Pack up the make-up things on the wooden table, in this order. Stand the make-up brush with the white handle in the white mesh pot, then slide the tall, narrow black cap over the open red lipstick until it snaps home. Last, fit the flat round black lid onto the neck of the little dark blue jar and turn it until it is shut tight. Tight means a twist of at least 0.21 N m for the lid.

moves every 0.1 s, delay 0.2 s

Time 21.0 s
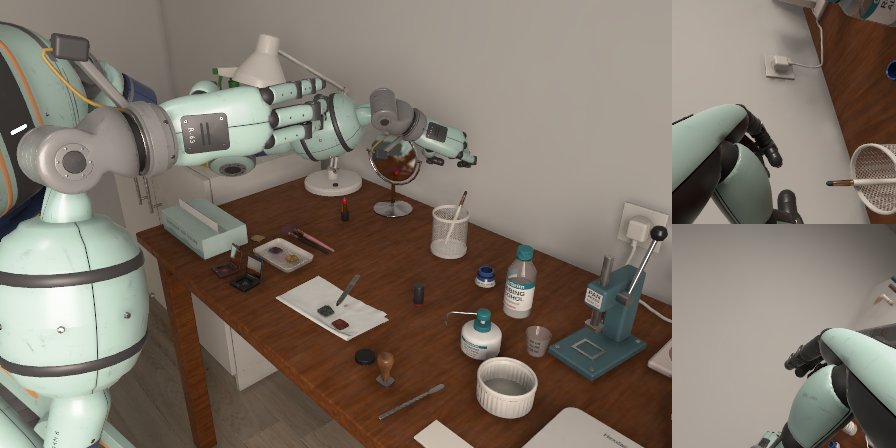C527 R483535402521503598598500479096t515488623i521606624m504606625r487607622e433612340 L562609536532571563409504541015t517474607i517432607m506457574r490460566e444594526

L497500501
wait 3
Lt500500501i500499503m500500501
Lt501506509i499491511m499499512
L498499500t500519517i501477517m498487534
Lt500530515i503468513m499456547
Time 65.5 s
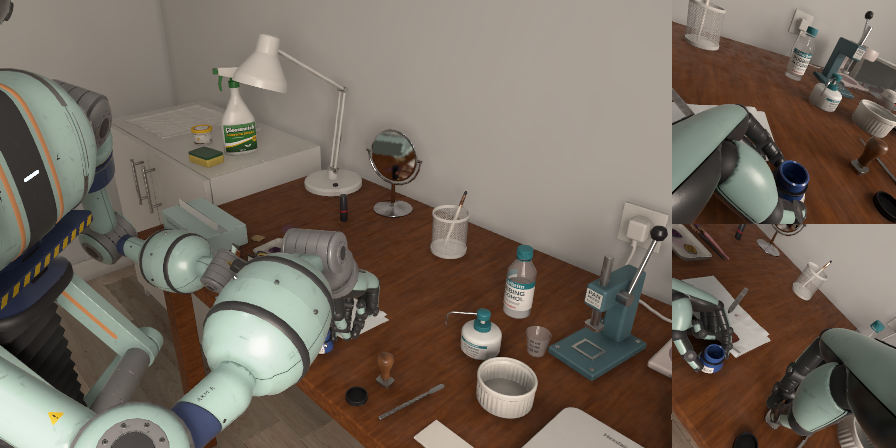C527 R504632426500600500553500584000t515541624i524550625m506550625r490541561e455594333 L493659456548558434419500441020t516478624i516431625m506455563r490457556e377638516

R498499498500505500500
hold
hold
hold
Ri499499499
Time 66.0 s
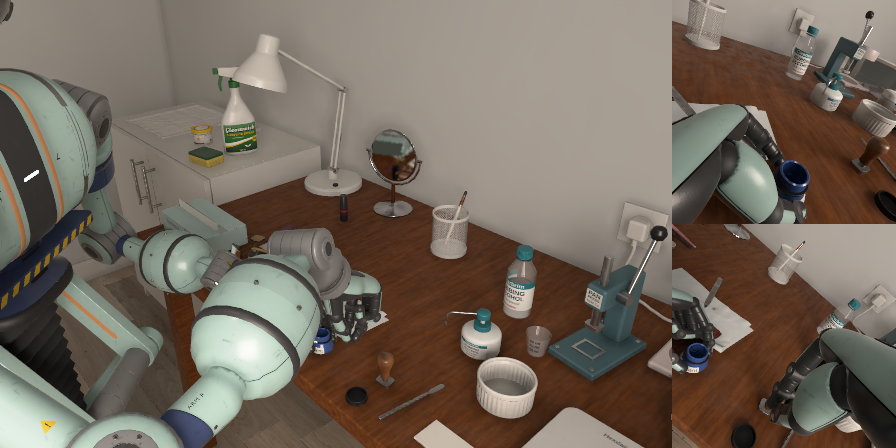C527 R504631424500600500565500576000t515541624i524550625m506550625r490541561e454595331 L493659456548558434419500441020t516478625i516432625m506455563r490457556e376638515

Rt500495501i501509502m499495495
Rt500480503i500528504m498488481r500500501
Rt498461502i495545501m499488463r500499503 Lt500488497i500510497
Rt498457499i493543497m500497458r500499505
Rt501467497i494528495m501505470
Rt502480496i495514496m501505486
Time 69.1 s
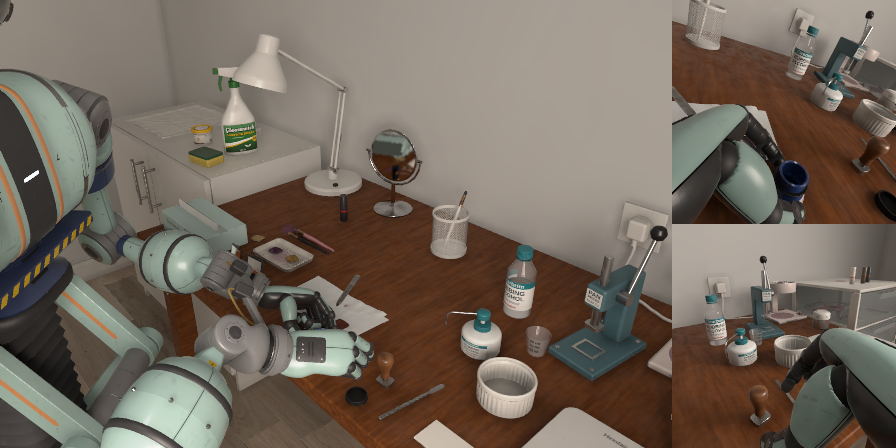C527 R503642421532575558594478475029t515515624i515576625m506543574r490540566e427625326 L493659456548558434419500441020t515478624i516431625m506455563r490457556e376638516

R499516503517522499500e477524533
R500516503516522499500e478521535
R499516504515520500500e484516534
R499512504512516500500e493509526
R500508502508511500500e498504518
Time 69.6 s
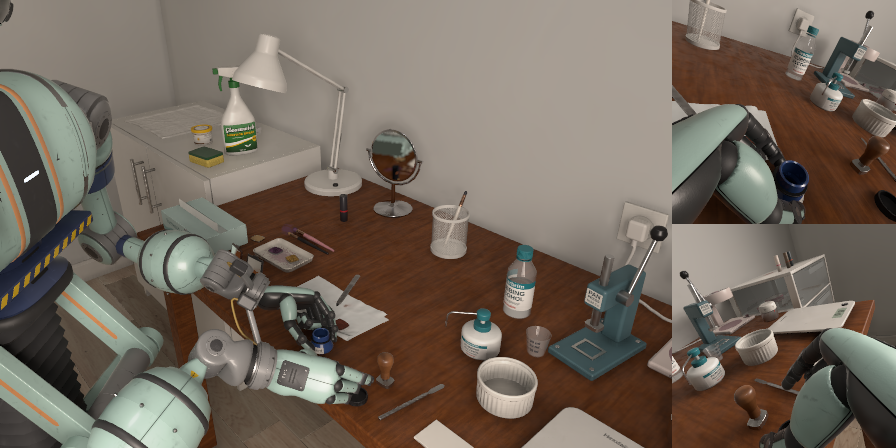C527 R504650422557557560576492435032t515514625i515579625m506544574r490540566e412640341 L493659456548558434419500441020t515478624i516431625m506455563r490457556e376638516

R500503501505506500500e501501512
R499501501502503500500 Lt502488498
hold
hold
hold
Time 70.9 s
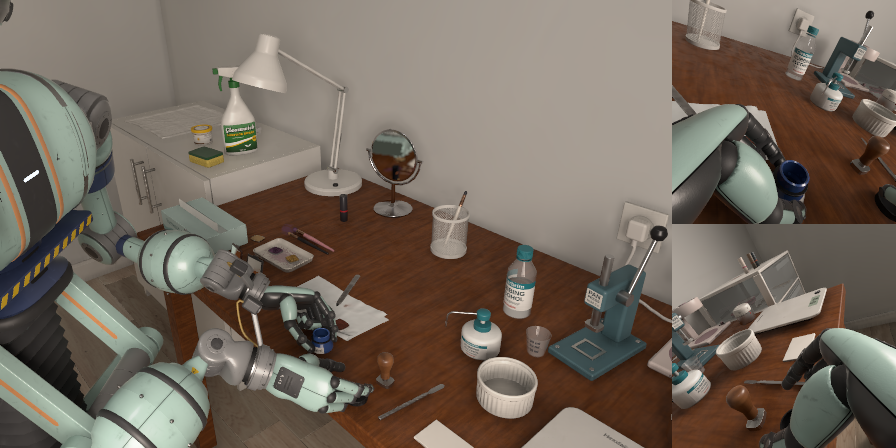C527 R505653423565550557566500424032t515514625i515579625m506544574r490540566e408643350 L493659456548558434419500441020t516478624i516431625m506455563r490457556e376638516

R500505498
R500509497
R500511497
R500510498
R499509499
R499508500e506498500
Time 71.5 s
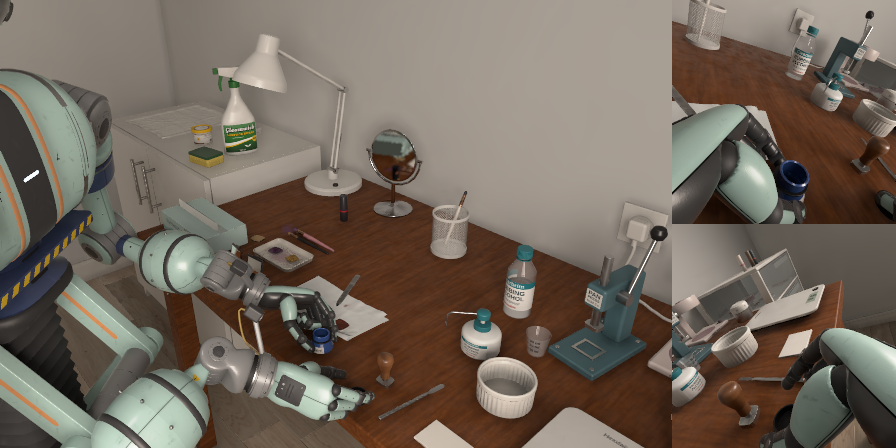C527 R506657422565550557566500424032t515514625i515579625m506544574r490540566e407643349 L493659456548558434419500441020t516478624i516431625m506455563r490457556e376638516

R499507500
R500504500
R499502500
hold
R499501501
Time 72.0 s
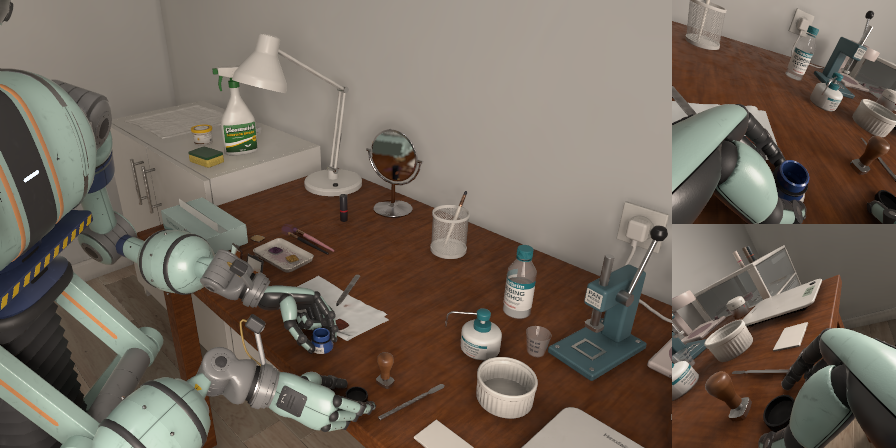C527 R506661421565550557565500424032t516514625i515579625m506544574r490540566e406643349 L493659456548558434419500441019t516478624i516431625m506455563r490457556e376638516

Rt497500499i499500500
hold
Rt498503500i499498500
Rt499505500i500495500
hold
Rt499505500i500495500
Rt499504500i500495500
Rt498504500i499495500
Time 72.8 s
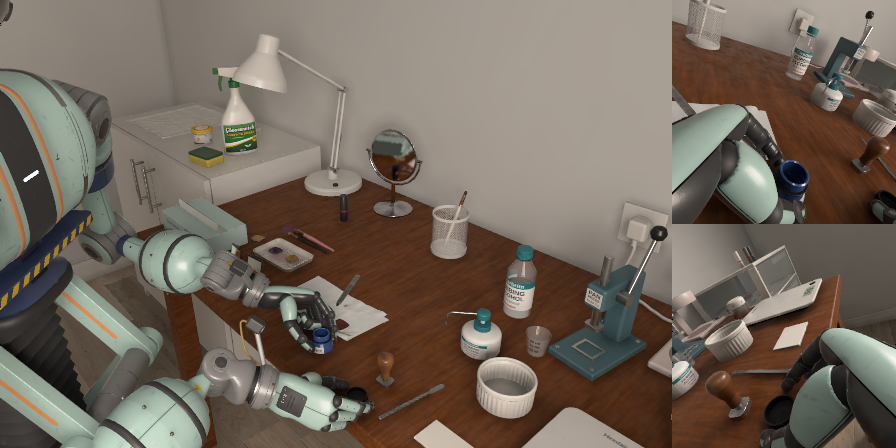C527 R506661421565550557565500424027t517518624i516577626m506544574r490540566e406643349 L493659456548558434419500441019t516478624i516431625m506455563r490457556e376638516

Rt498504500i499495500
Rt498504500i499494500
Rt499505500i500493500
Rt499505500i500493500
Rt499502499i500495499
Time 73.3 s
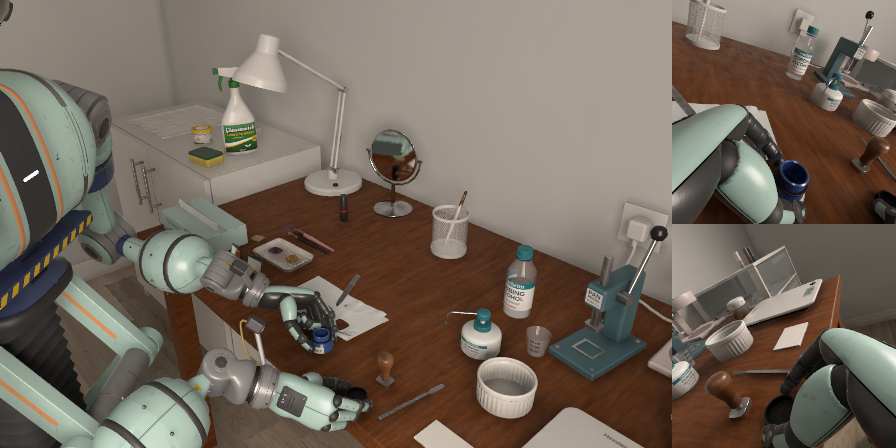C527 R506661421565550557565500424020t516522625i515572626m506544574r490540566e406643349 L493659456548558434419500441019t516478624i516431625m506455563r490457556e376638516

Rt499504499i500493498m500500499r500500499
Rt499509498i501489497m500500497r500500497
Rt499513497i501486496
Ri501488497m500500497r500500497
R499500500m500500497r500500497
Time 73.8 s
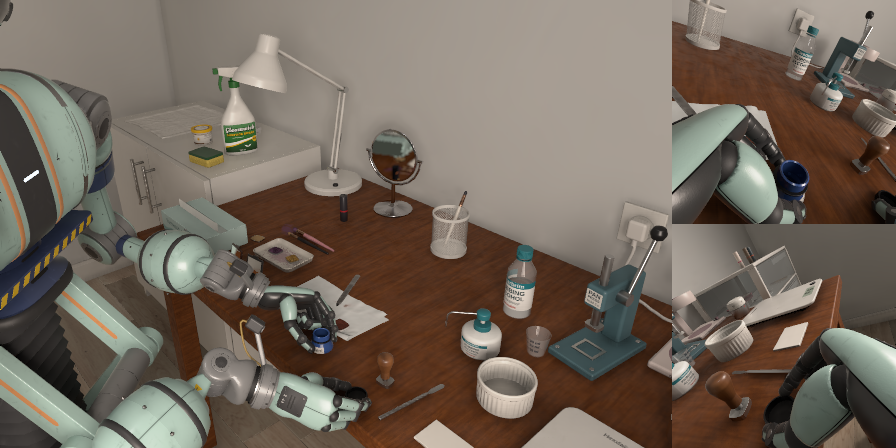C527 R506661421565550557565500424018t516523625i516569626m506544573r490540565e406643349 L493659456548558434419500441019t516478624i516431625m506455563r490457556e376638516

R499499500m500500497r500500497
R499496500
R498493501m500500497r500500497
R498490504t501508498i501492498m500500497
R498489506t501505499i500494499m500500497r500501498
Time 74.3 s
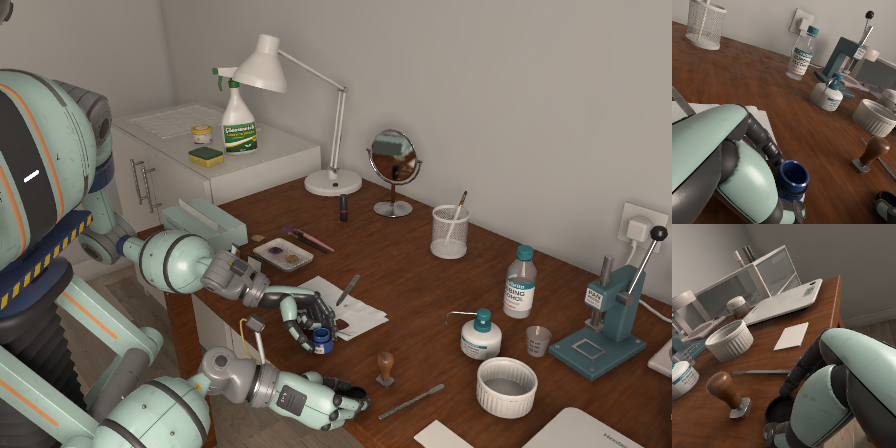C527 R506660421565551557566500424017t515524624i515568625m506544569r490540561e406643349 L493659456548558434419500441019t516478624i516431625m506455563r490457556e376638516

R499490505
R499493504i501494499r500501500
Rm500500501
hold
hold
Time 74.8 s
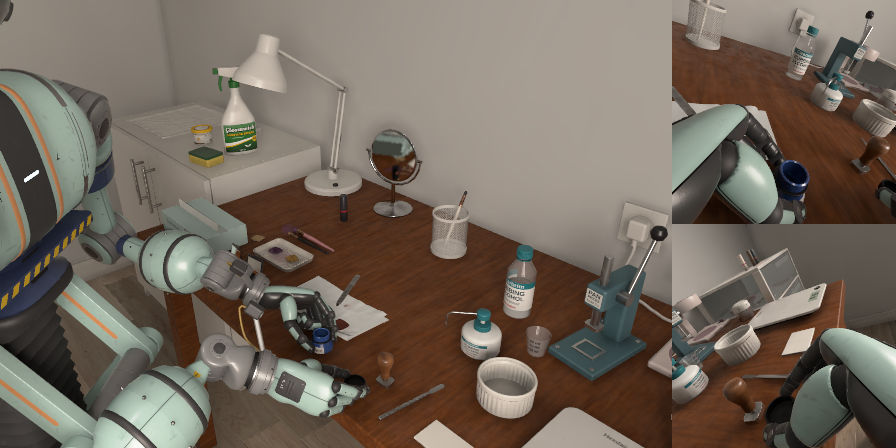C527 R506656424565550557566500424018t515523624i515569626m506544565r490541558e407643351 L493659456548558434419500441019t516478624i516431625m506455563r490457556e376638516

R498498502497497499500
R497495504494494498500
R496491508490490498500e518493492
R495489511485487498500e524490490
R496488511482485497500e526487489
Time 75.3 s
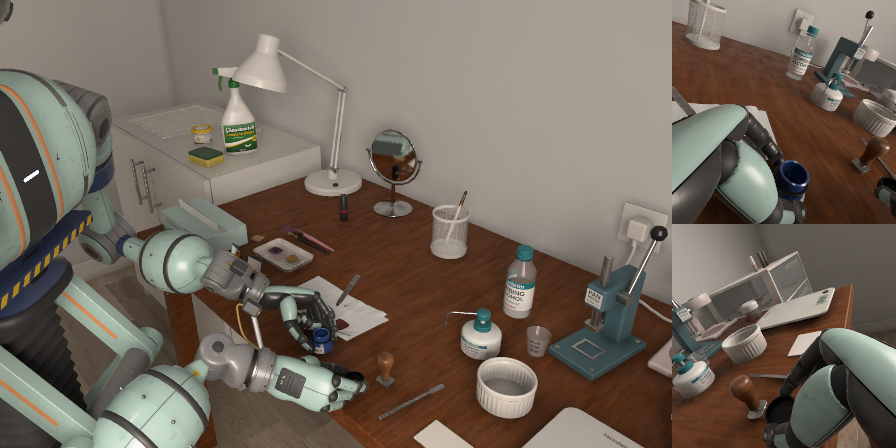C527 R505655425562553557570495429018t515523624i515569626m506544566r490541559e408643350 L493659456548558434419500441019t516478624i516431625m506455563r490457556e376638516

R497488511481483497500
R498490509481482497500
R498493507482482497500
R499495505482483497500
R499495505481483497500e529478487
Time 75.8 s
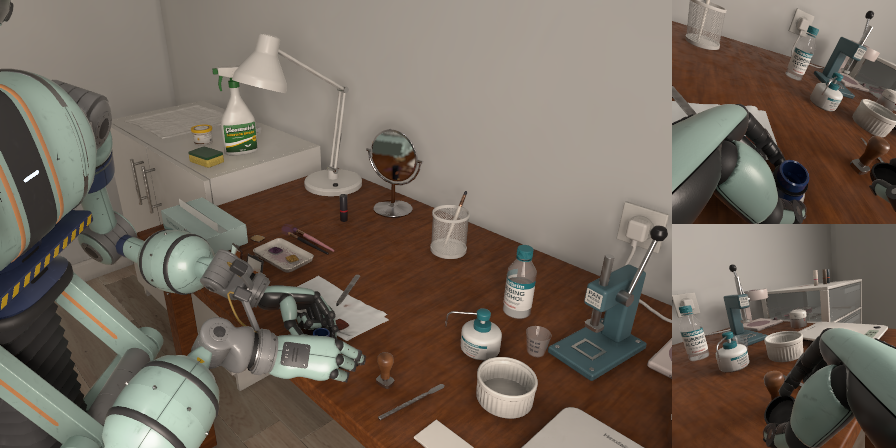C527 R503650431549569554586471458018t515523624i515569626m506544566r490541559e419637343 L493659456548558434419500441019t516478624i516431625m506455563r490457556e376638516

R499496505481483497500e531475488
R499496505481483497500
R500495505481483497500
R499495506481482498500t502506499r500500501
R499495506481482498500
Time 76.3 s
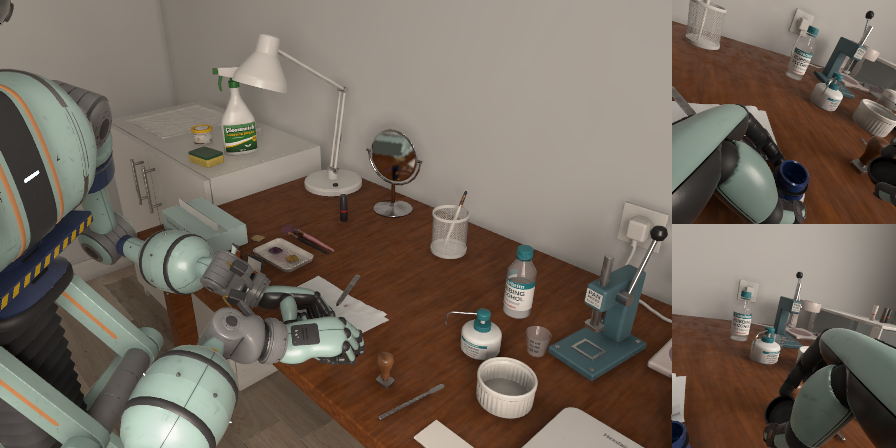C527 R503648433538583540591459500018t515523624i515569626m506544566r490541559e432626336 L493659456548558434419500441019t516478624i516431625m506455563r490457556e376638516

R499496506481483497500
R499497505482484495500e524472501
R498498504483485493500
R498499503484486489500
R497501502485486486500
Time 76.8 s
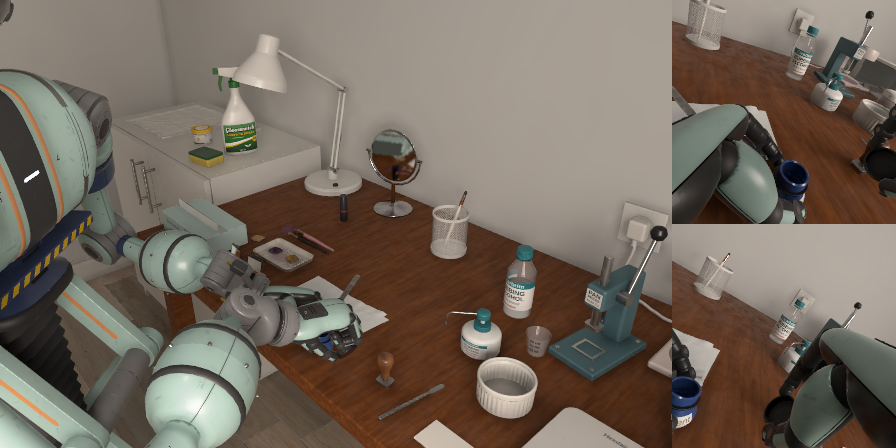C527 R502647435535591521581460542018t517523624i515569626m506544566r490541559e445613334 L493659456548558434419500441019t516478624i516431625m506455563r490457556e376638516

R497502501485487484500
R497503500486488482500
R497503501487488482500e505493500
R498504500486487483500
R498504500486487483500
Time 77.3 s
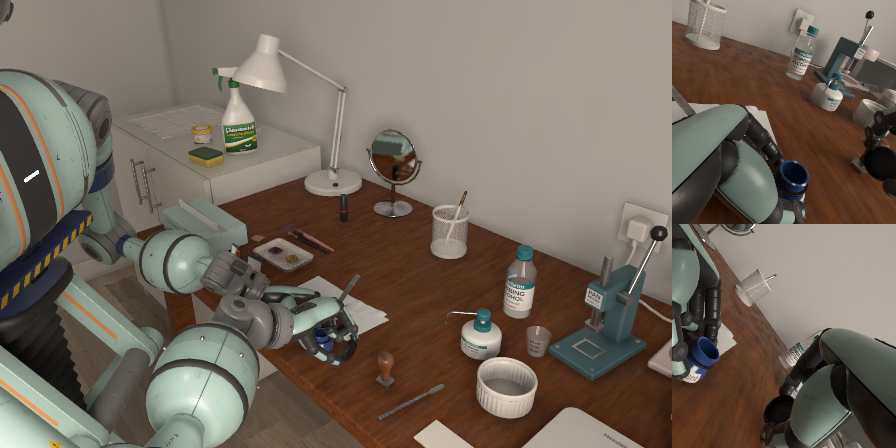C527 R502648436557582507555456571018t517523624i515569626m506544566r490541559e448608334 L493659456548558434419500441019t516478624i516431625m506455563r490457556e376638516

R498504499486488482500
R498504499486488482500
R498504499486488483500t499506499
R498504500486487483500e504493500
R498504499486487482500e505492500
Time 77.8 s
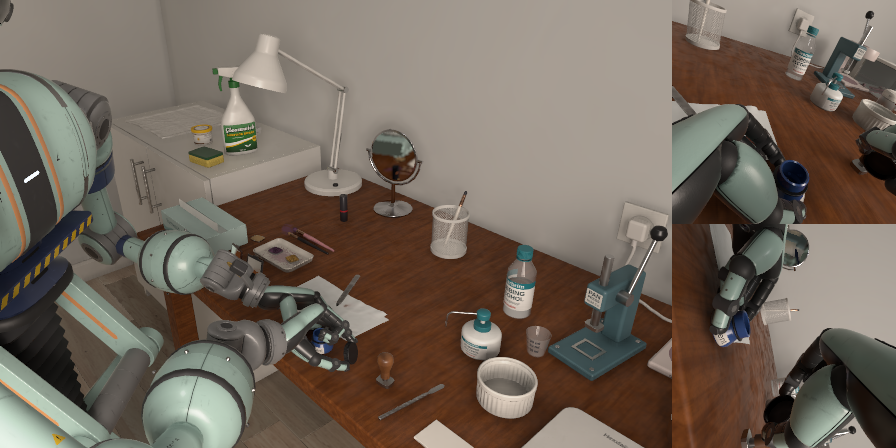C527 R503649435580560503523465591018t517523624i515569626m506544566r490541559e450605332 L493659456548558434419500441019t516478624i516431625m506455563r490457556e376638516

R499504499486488482500e504493500
R498504499486488483500e503494500
R499504499487488484500e503495500
R499507498489490486500e502497501
R499509499492493490500
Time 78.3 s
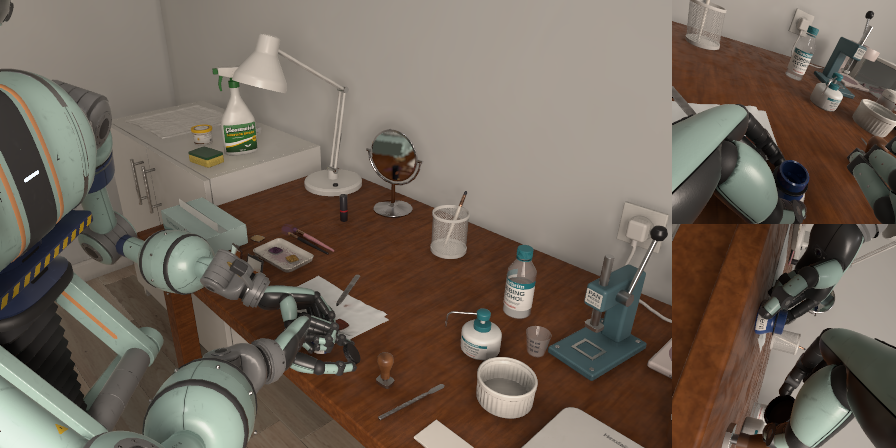C527 R503651435594533511493488599018t516523624i515569626m506544566r490541559e451601331 L493659456548558434419500441019t516478624i516431625m506455563r490457556e376638516

R499509500495496494500
R498509500
R499506500
hold
hold
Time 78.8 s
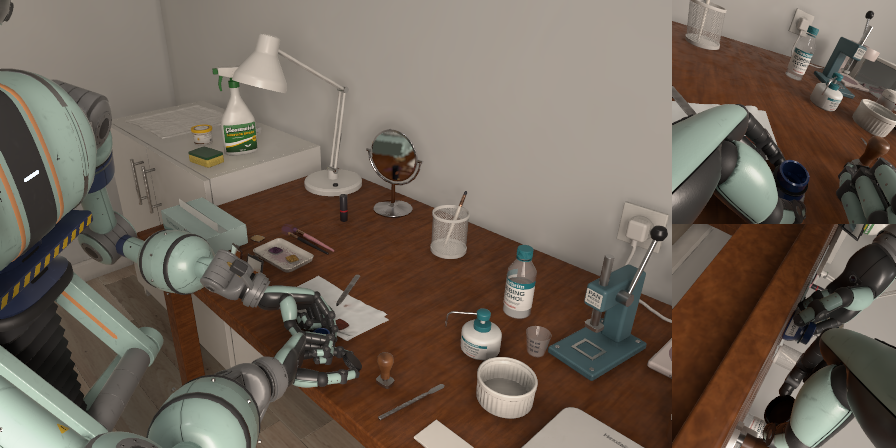C527 R503656435596522517483500599018t516523624i515569626m506544566r490541559e451602332 L493659456548558434419500441019t516478624i516431625m506455563r490457556e376638516

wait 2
R499502501
R498506501
R498508500
R498507500
R498504500
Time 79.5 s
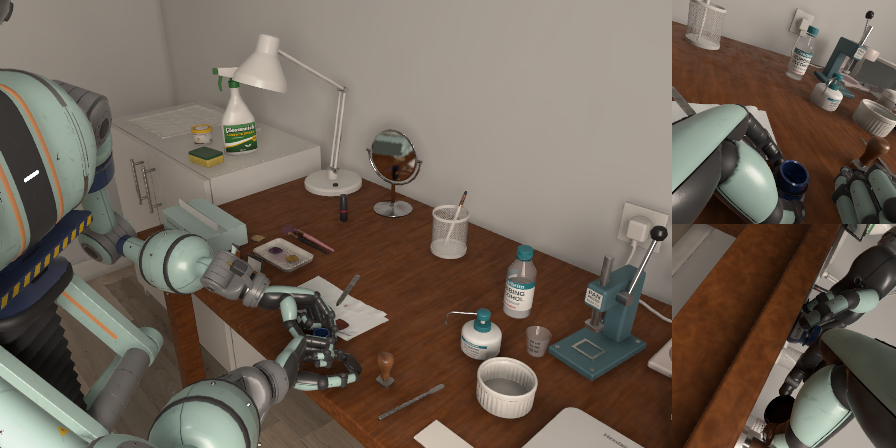C527 R503658435596523516483500599018t516523624i515569626m506544566r490541559e450604332 L493659456548558434419500441019t516478624i516431625m506455563r490457556e376638516

R498502500
R498500500
hold
hold
R499499500
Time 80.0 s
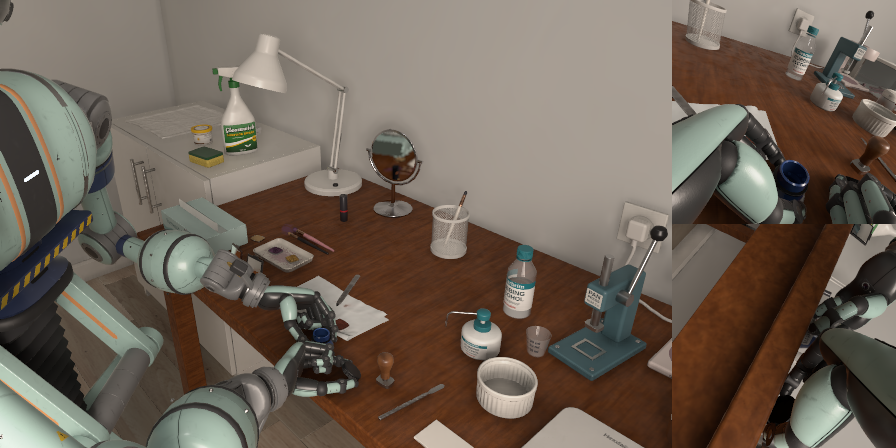C527 R503660435596523516483500599018t516523624i515569626m506544566r490541559e449605333 L493659456548558434419500441019t516478624i516431625m506455563r490457556e376638516

hold
R499500500
R498501500
R498501500t501506499i500494499
R498501500
